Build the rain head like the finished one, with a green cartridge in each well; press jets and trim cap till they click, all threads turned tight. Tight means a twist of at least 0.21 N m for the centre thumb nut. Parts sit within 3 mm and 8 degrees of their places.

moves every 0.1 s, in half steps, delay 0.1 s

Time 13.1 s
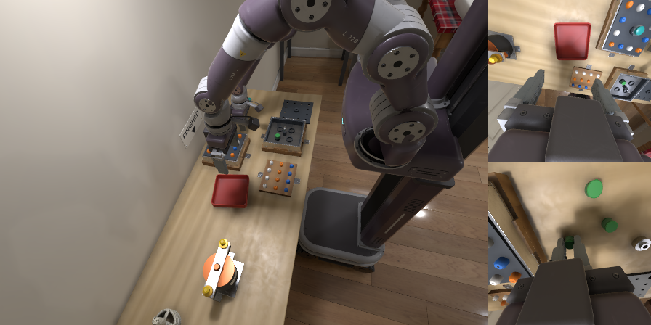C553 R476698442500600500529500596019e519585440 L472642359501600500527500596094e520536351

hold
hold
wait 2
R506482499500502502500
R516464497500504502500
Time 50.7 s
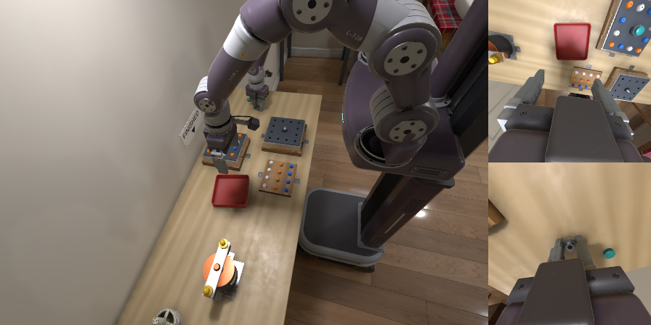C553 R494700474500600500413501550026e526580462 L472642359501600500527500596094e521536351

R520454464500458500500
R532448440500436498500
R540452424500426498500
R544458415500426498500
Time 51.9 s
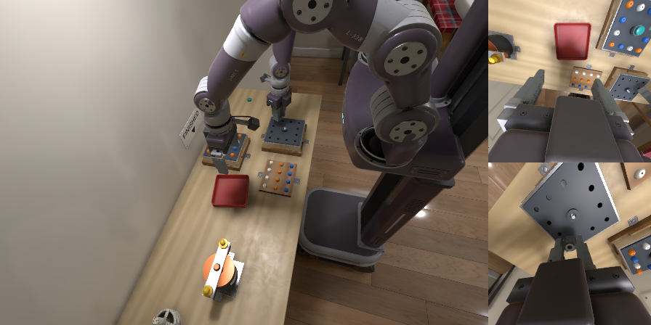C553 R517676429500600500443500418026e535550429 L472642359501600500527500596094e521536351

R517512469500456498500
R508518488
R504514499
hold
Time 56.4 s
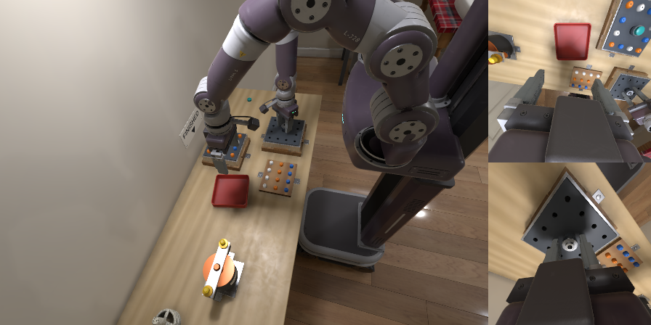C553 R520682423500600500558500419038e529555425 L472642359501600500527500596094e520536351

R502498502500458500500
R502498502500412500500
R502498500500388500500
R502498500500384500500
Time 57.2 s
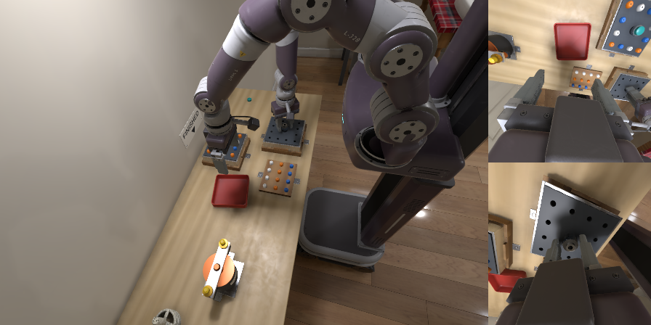C553 R520682423500600500588501547038e529555425 L472642359501600500527500596094e520536351

R504500501502384500500
R504500499502384500500
R502498500502384500500
R502498502500384500500
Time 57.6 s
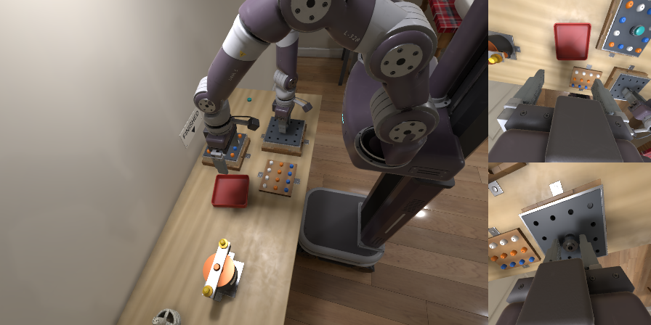C553 R520682423500600500520500598038e529555425 L472642359501600500527500596094e520536351

R502500502500384500500
R502500502502384500500
R502500500502384500500
R504500499500384500500
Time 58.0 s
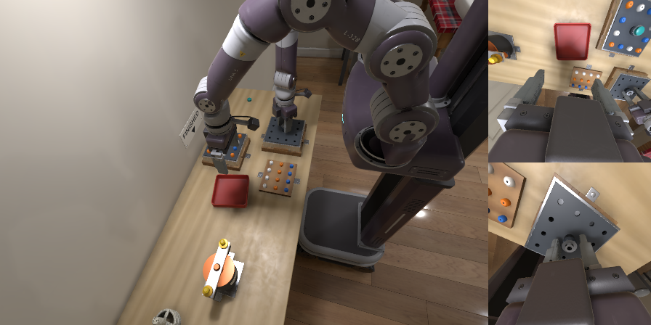C553 R520682423500600500437500577038e529555425 L472642359501600500527500596094e520536351

R502498500500384500500
R502498502500384502500
R502500502500382502500
R502498502502384500500
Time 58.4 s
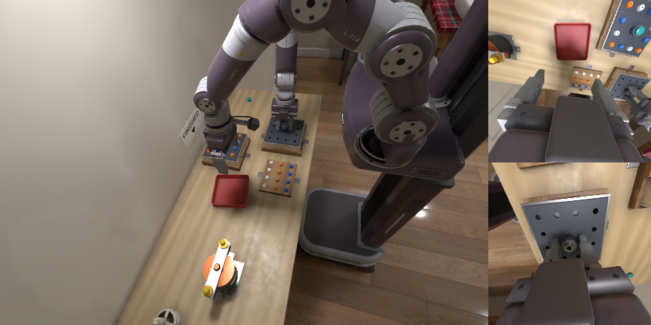C553 R520682423500600500400500499038e529556425 L472642359501600500527500596094e520536351

R502498500502384500500
R502500500500384500500
R502500500500384502500
R502498502500388502462
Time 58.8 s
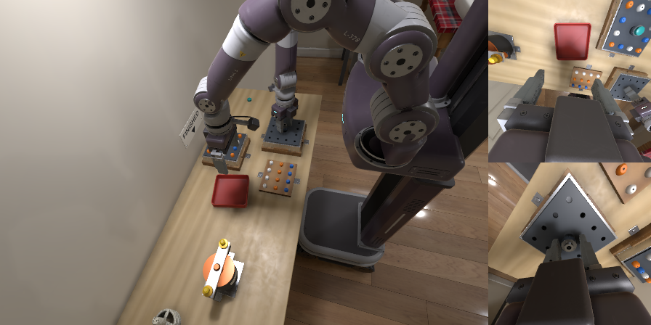C553 R520682423500600500437500423038e529556425 L472642359501600500527500596094e520536351

R502498502500422500500
R502498500500470500500
hold
hold
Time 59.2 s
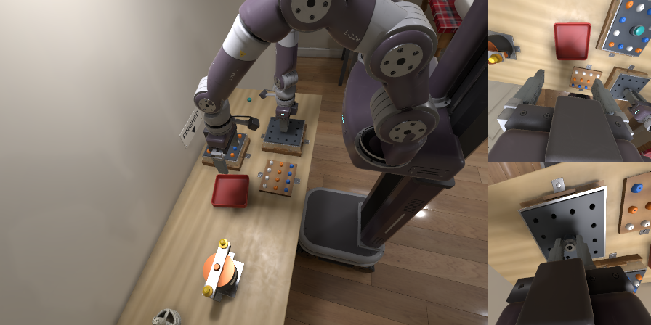C553 R520682423500600500467500405027e529556425 L472642359501600500527500596094e520536351

hold
R502500500500550500500
R502500500500598500500
R502500500500616500500
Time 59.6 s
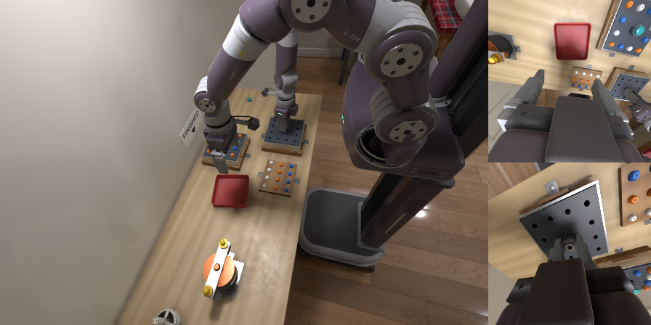C553 R520682423500600500437500423027e529556425 L472642359501600500527500596094e520536351

R502500500498620500500
R502500500498618500500
R502500498498620500500
R500500498498620500500
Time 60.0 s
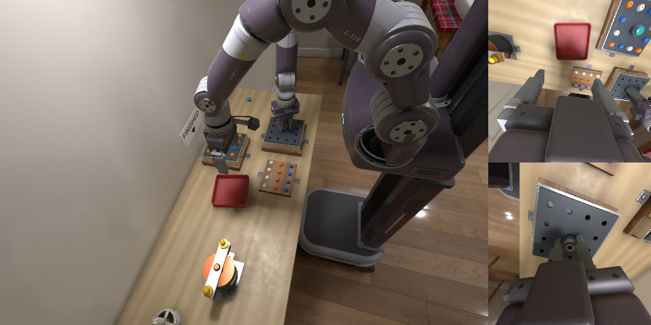C553 R520683423500600500400500501027e529556425 L472642359501600500527500596094e520536351

R500500498498616500500
R500500498498618500500
R500500498498618502500
R500500498498618502500
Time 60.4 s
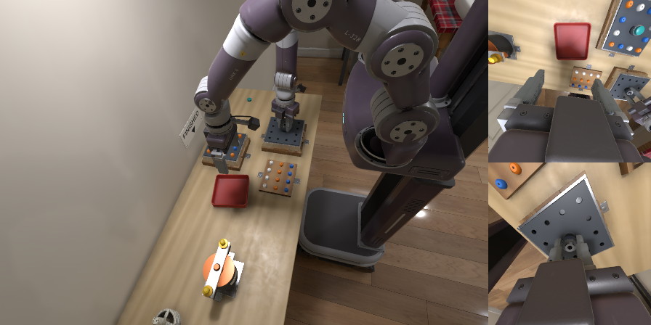C553 R520683423500600500437500578027e529556425 L472642359501600500527500596094e520536351

R500500498498620500500
R500500498498618500500
R498500500498616502500
R498500500498618502500
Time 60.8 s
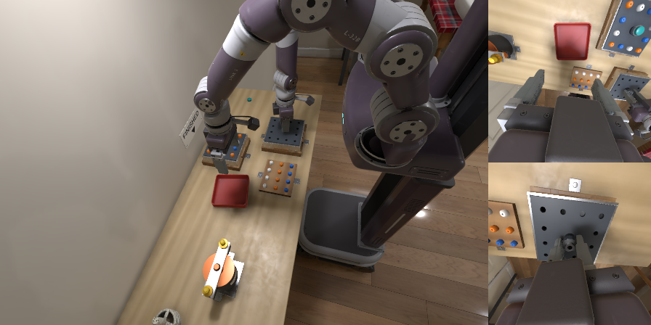C553 R520683423501600500520500598027e529556425 L472642359501600500527500596094e520536351

R498500500498620502500
R498500500498620502500
R500500500498618502500
R500500500498618502500
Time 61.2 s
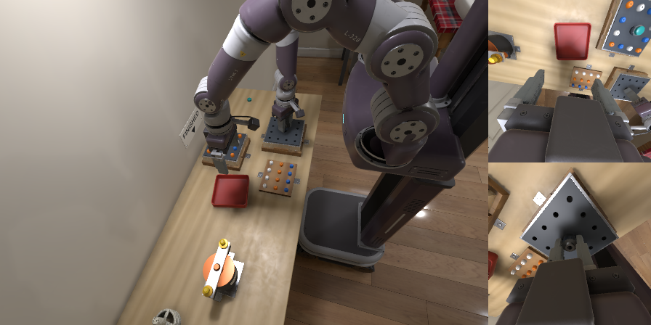C553 R520683423501600500589500546027e529556425 L472642359501600500527500596094e520536351

R500500500500618500500
R500500500500618500500
R500500502500618502500
R500500502498618502500
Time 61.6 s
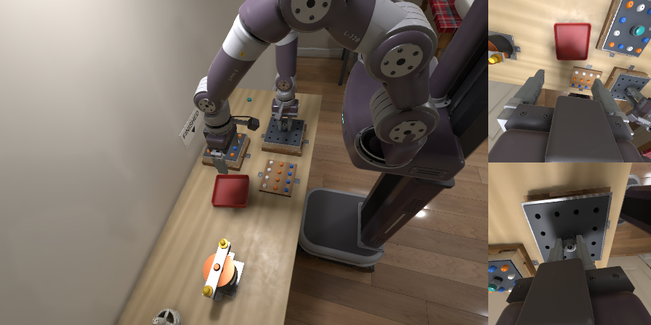C553 R520683423500600500592500460027e529556425 L472642359501600500527500596094e520536351

R502500500498610500511
R502500500500566500500
R500498502500516500500
R500498502500454502500
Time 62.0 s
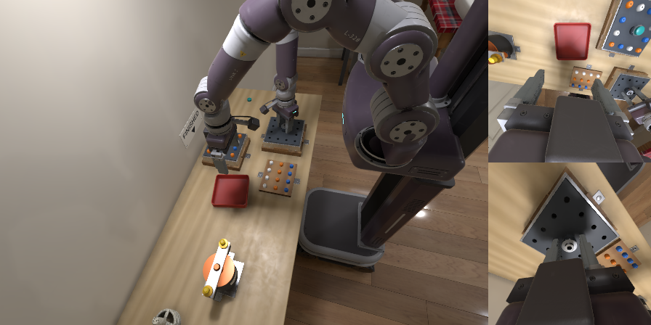C553 R520683423500600500560499420038e529556425 L472642359501600500527500596094e520536351

R504498501500406502500
R504498499502384502500
R502498500502380500500
R500500500500384500500
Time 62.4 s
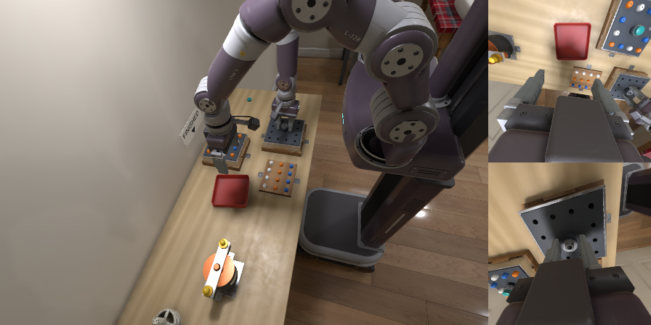C553 R520683423500600500599500487038e529556425 L472642359501600500527500596094e520536351

R502500502500386500500
R502498502500388500500
R502498502500396500500e492500499 Le498502500
R502500502500394500500
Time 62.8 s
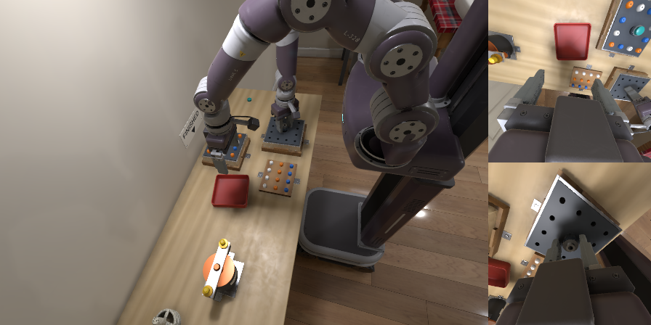C553 R520683423500600500576500565038e529556425 L472642359501600500527500596094e520536351

R502500500500388500500
R502498500500386500500
R502498502500384500500
R502500502502384500500
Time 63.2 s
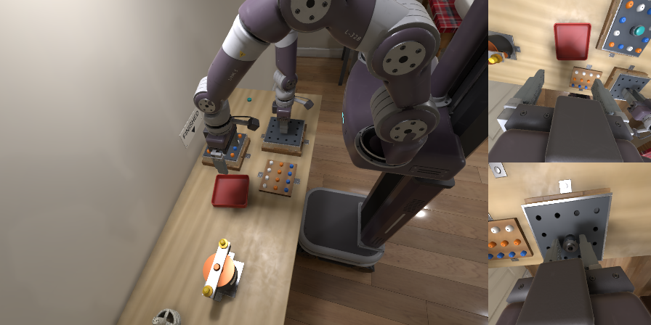C553 R520683423500600500499500600038e528556425 L472642359501600500527500596094e520536351

R502498502502386502500
R502498500500384502500
R502498500500382500500
R504500501502384500500
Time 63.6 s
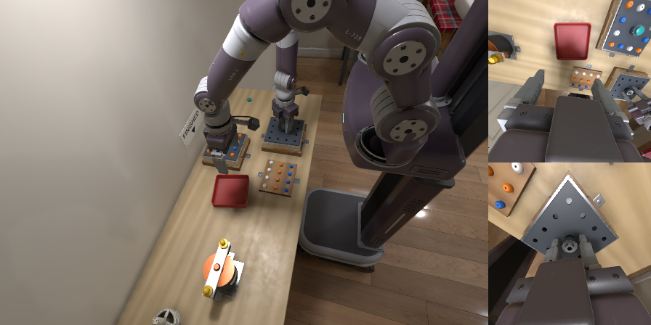C553 R520683423500600500422500563038e529556425 L472642359501600500527500596094e520536351

R502500502502384500500
R502498500500384500500
R502498500500384500500
R502498502500384502500
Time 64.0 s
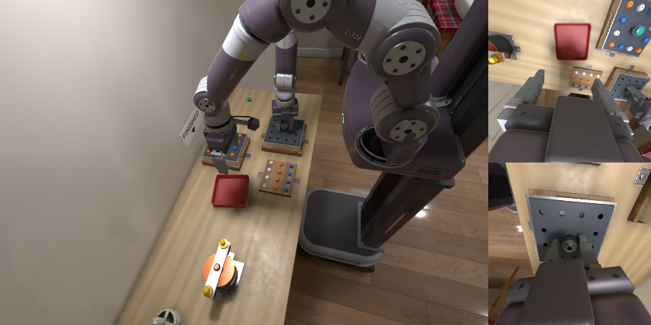C553 R520683423500600500402500479038e529556425 L472642359501600500527500596094e520536351

R502500502500386502500
R502498500502384500500
R502498500502386500462
R500498500500418500500
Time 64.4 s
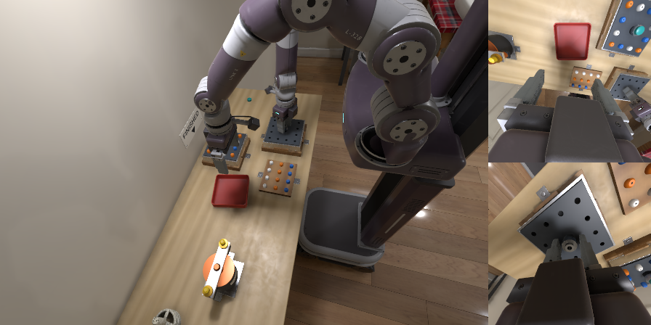C553 R520683423500600500454500411030e529556425 L472642359501600500527500596094e520536351

R502500502500468500500
hold
hold
hold
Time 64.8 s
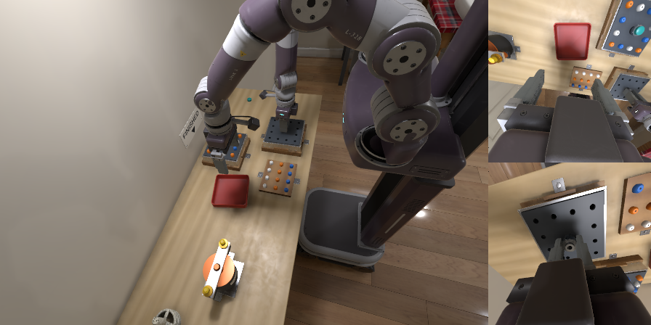C553 R520683423501600500467500406026e529556425 L472642359501600500527500596094e520536351

R502500500498550502500
R502500500498598502500
R502500500498618500500
R502500500498618500500
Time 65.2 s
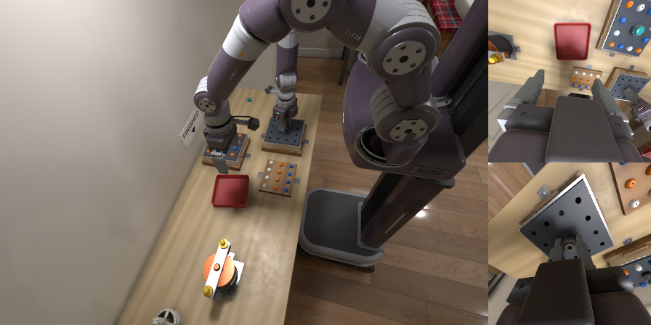C553 R520683423500600500421500438026e529556425 L472642359501600500527500596094e520536351

R500500500498620500500
R500500498498618500500
R500500498498618500500
R500500498498620500500
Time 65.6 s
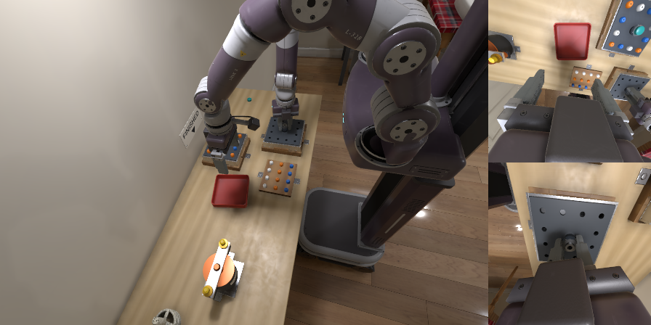C553 R520683423500600500403500522026e529556425 L472642359501600500527500596094e520536351

R500500498498618500500
R500500498498618502500
R500500498498618502500
R500500498498618500500
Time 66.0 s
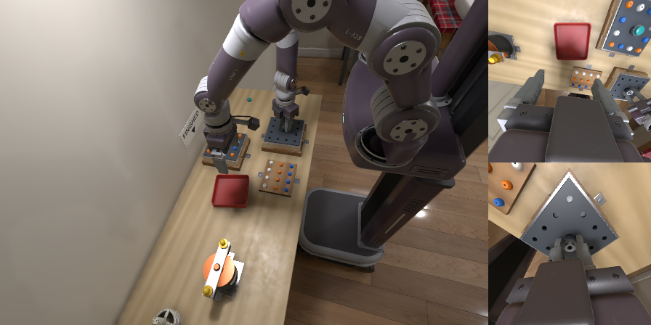C553 R520683423500600500456500590026e529556425 L472642359501600500527500596094e520536351

R500500498498618500500
R500500500498618502500
R500500500498620502500
R498500500500618502500
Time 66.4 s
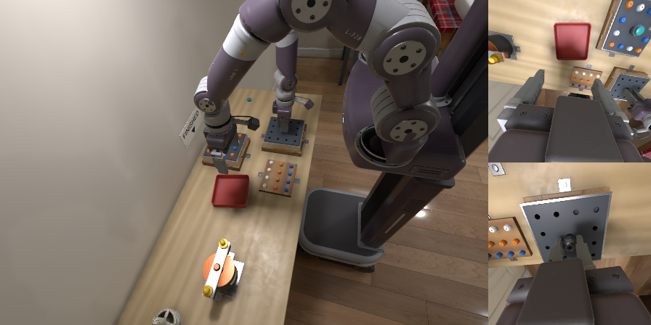C553 R520683423501600500542500591026e529556425 L472642359501600500527500596094e520536351

R500500500498618502500
R500500500498618502500
R500500500498616502500
R500500500500618500500
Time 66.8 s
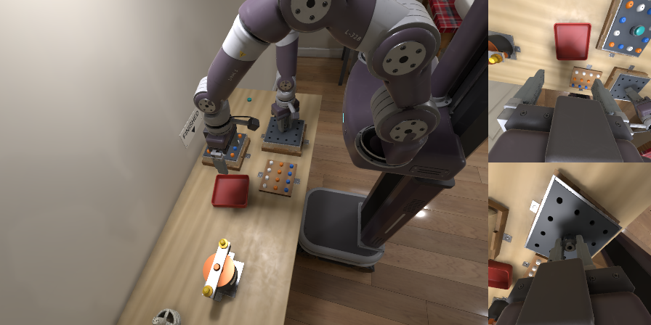C553 R520683423500600500597500524026e529556425 L472642359501600500527500596094e520536351

R500500500500616500500
R500500500498616500500
R500500500498618500500
R502500500500608500512
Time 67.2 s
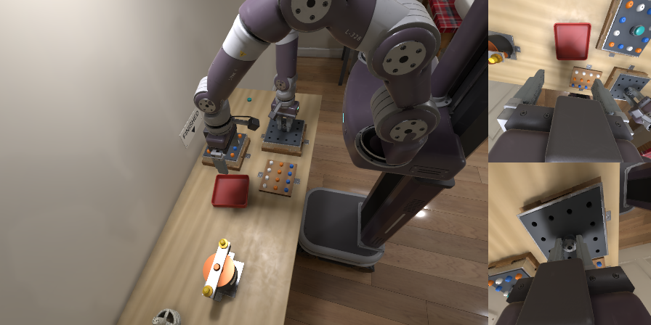C553 R520683423500600500580500440026e529556425 L472642359501600500527500596094e520536351

R502500500500568500500
R502500500500524500500
hold
R502498502500490500500
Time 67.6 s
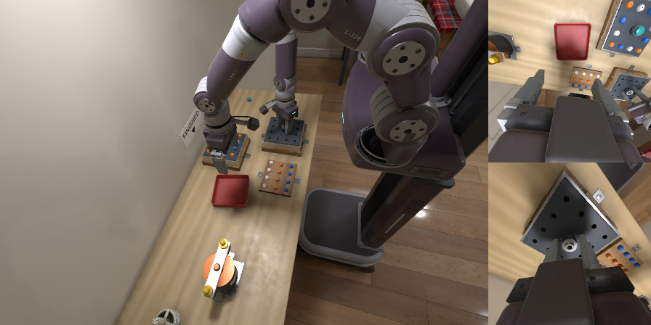C553 R520683423500600500558500419038e529556425 L472642359501600500527500596094e520536351

R502498502500450502500
R504500501500406500500
R502500500500386500500
R502500502500382500500
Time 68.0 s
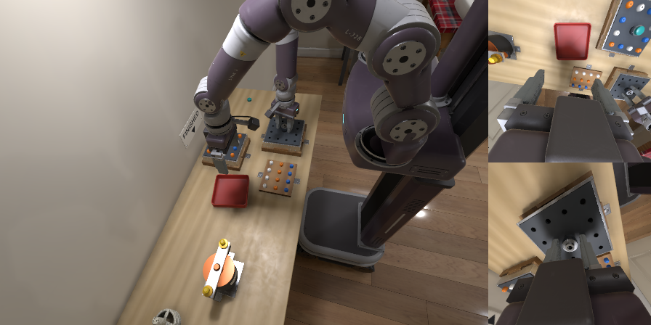C553 R520683423500600500594500465038e529556425 L472642359501600500527500596094e520536351

R502498502500384500500
R502498502500382500500
R504498499500384500500
R502498500500384502500
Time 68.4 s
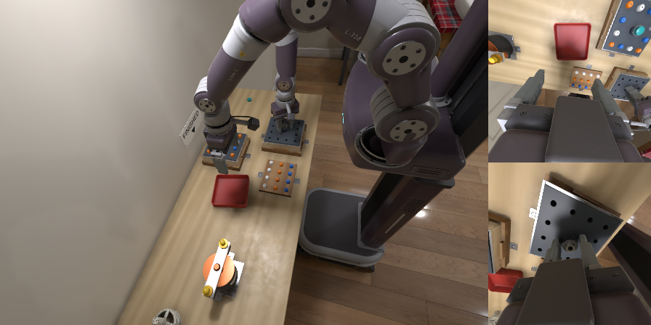C553 R520683423500600500587500550038e529556425 L472642359501600500527500596094e520536351

R502500502500384502500
R502500502500388500500
R502498502502390500500
R502498500500384500500
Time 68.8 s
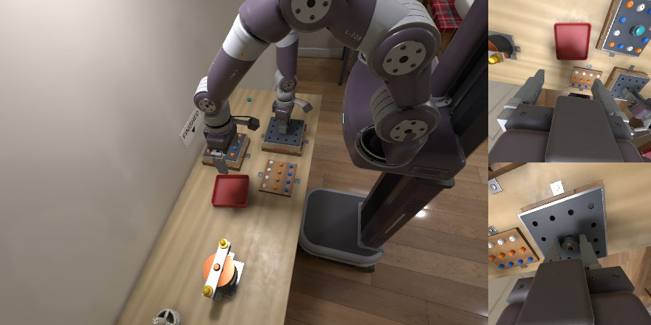C553 R520683423500600500518500598038e530556425 L472642359501600500527500596094e520536351

R502498500500384500500
R502500502502384500500
R502500502502384500500
R502498500500384500500
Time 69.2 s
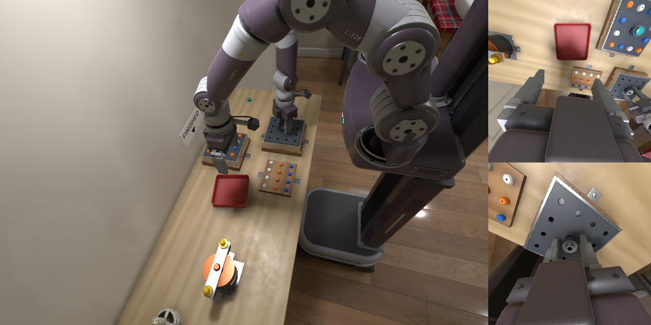C553 R520683423500600500435500576038e529556425 L472642359501600500527500596094e520536351

R502498500500384500500
R502498502500384502500
R502500502502382502500
R502498502502382500500
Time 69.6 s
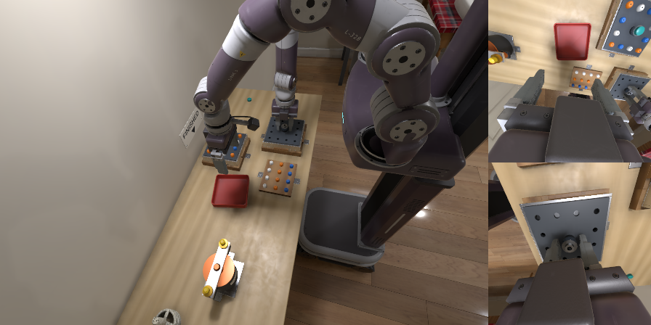C553 R520683423500600500400500498038e529556425 L472642359501600500527500596094e520536351

R502498500500384500500
R502500500500384500500
R500500500500384502500
R502498502500390502462
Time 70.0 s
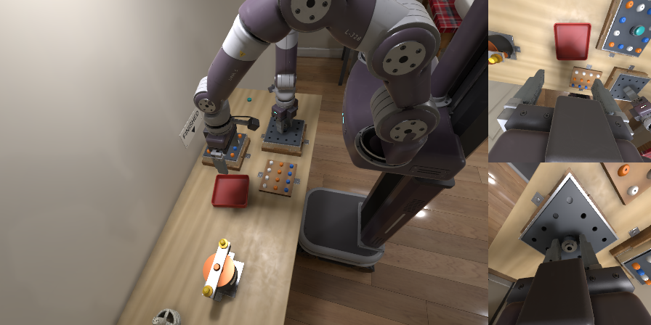C553 R520683423500600500438500421038e529557425 L472642359501600500527500596094e520536351

R502498502500426500500
R502498500500474500500
hold
hold
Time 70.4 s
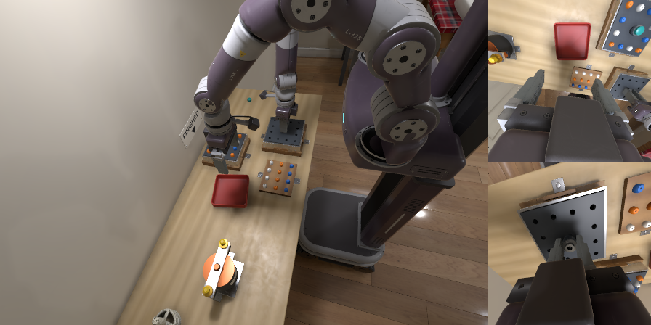C553 R520683423500600500467500406027e529556425 L472642359501600500527500596094e520536351

hold
R502498500500550500500
R502500500500598500500
R502500500500618500500
R502500500500620500500
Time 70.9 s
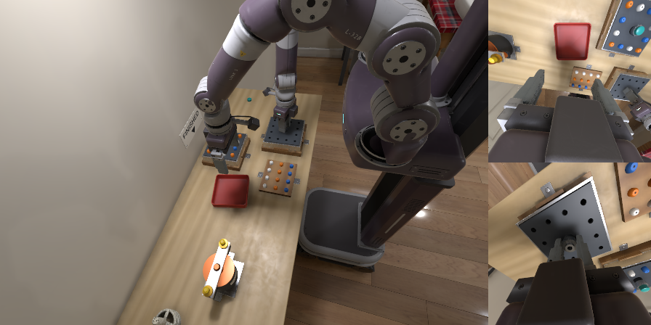C553 R520683423500600500429500430027e529557425 L472642359501600500527500596094e520536351

R502500500500620500500
R502500498498618500500
R502500498498618500500
R500500498498618500500
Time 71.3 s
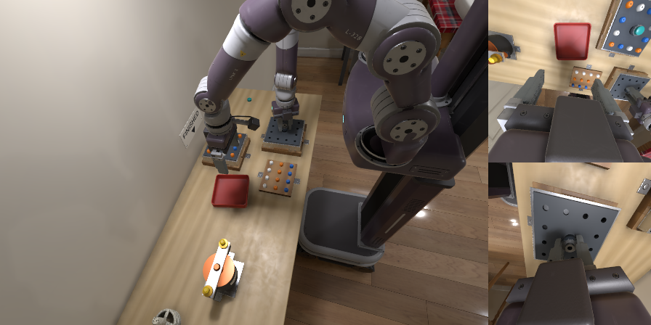C553 R520683423500600500401500511027e529557425 L472642359501600500527500596094e520536351

R500500498498620500500
R500500498498620500500
R500500498498620502500
R500500498498618502500
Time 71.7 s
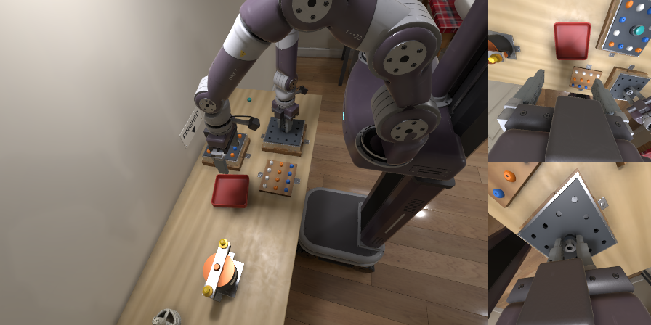C553 R520683423501600500446500584027e529557425 L472642359501600500527500596094e520536351

R500500500498620502500
R500500500498620502500
R500500500498618502500
R500500500498620500500
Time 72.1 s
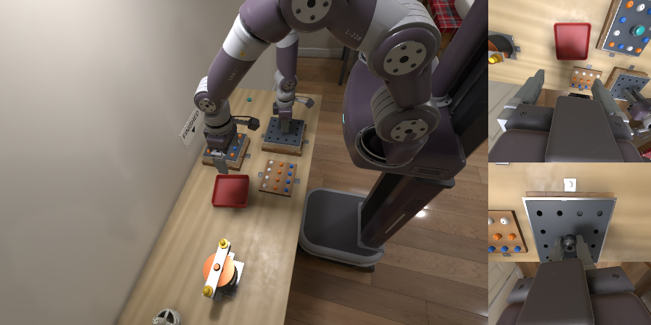C553 R520683423500600500532500595027e529557425 L472642359501600500527500596094e520536351

R500500500498618500500
R500500500498618500500
R500500500500618500500
R500500500500620500500
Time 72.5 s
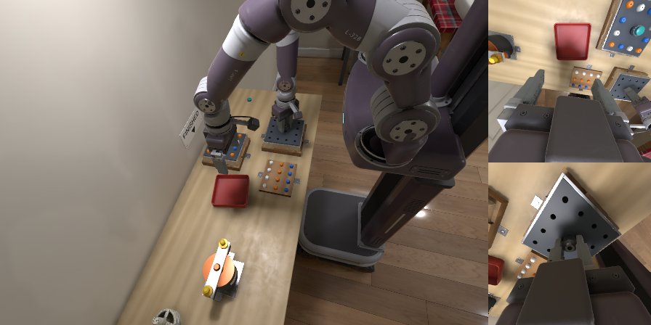C553 R520684423500600500593500536027e529557425 L472642359501600500527500596094e520536351

R500500500498620500500
R500500500498620500500
R500500500500618500500
R500500500500608500511
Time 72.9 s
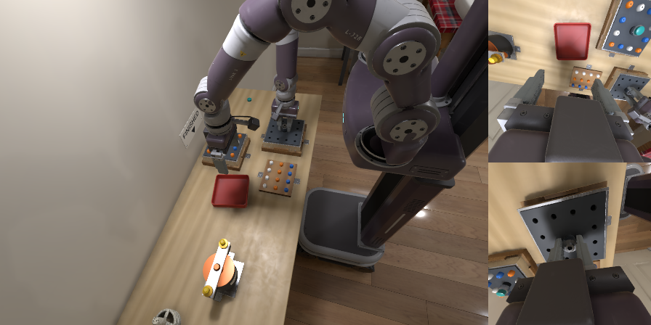C553 R520684423500600500586500449027e529557425 L472642359501600500527500596094e520536351

R502500500500568500500
hold
hold
R502498502500492500500
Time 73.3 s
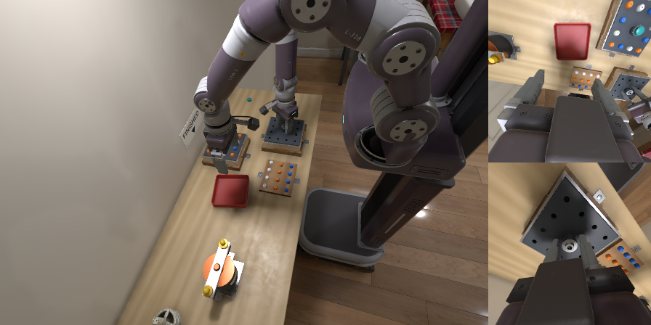C553 R520684423500600500559500419038e529557425 L472642359501600500527500596094e520536351

R502498502500450500500
R504500501500406500500
R502500500500386502500
R502498500500382502500
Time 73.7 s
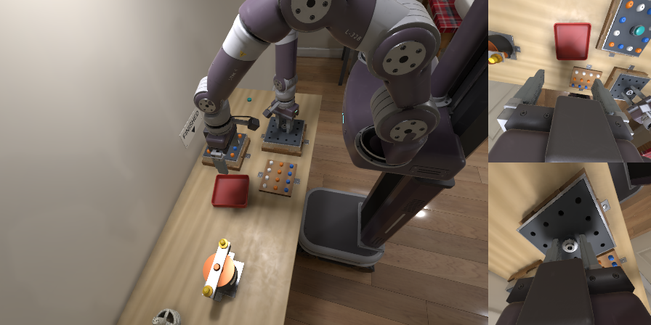C553 R520684423500600500589500454038e529557425 L472642359501600500527500596094e520536351

R502498502500382500500
R504498501500382500500
R502500502500384500500
R502498502502384500500
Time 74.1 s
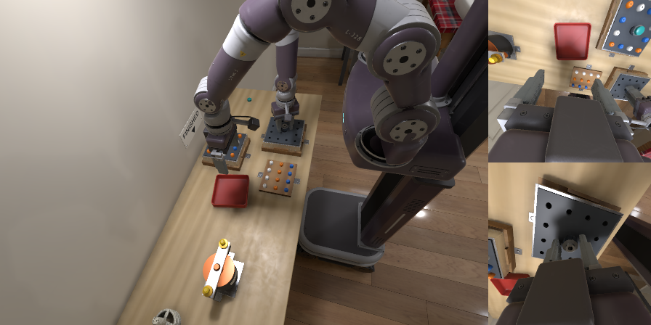C553 R520684423500600500591500541038e530557425 L472642359501600500527500596094e520536351

R502498502502384500500
R502500500500384500500e504502499 Le498500500
R502500500500390500500e496502501 Le498502500
R504498501500396500500
